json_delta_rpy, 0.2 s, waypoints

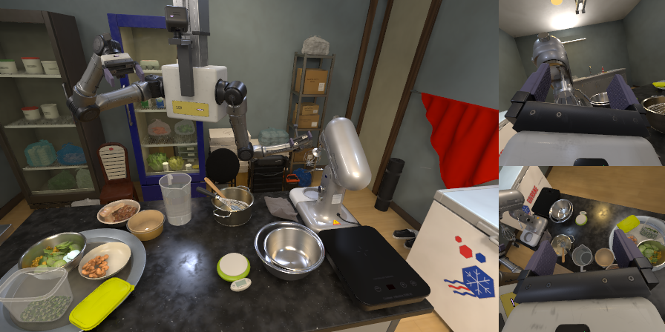R 479 -39 1439, 43 73 -53, 82 -56 -10, 94. L -27 593 1110, 80 9 59, 36 -86 -37, 94. Base. Camera 1266 606 1569, -87 -20 -45, -24 97 4

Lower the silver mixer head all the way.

{"right": {"position": {"x": 0.1, "y": 0.3, "z": 0.2}}, "left": {"position": {"x": 31.5, "y": -2.4, "z": 30.0}, "rotation": {"roll": 4.6, "pitch": 8.5, "yaw": 0.9}, "grip": 0.57}, "base": {"forward": -0.2, "left": -0.1, "turn_left": 0.0}}
